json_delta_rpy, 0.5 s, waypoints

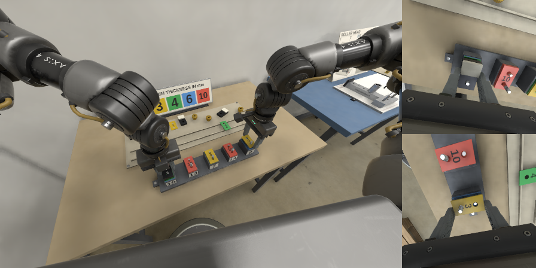R 416 -269 930, 0 1 -100, 98 21 0, 59. L 342 70 935, 0 0 -100, 22 -98 0, 34. Base. Head -10 50. Camera 125 -13 1363, 63 -11 -77, -17 -99 0

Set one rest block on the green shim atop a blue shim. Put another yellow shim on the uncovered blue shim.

{"right": {"position": {"x": -0.1, "y": -0.2, "z": -3.4}, "grip": 0.45}, "left": {"position": {"x": 0.5, "y": -0.1, "z": -0.7}, "rotation": {"roll": 0.0, "pitch": -0.1, "yaw": 0.0}, "grip": 0.00}, "head": {"pan": -0.1, "tilt": 0.0}}
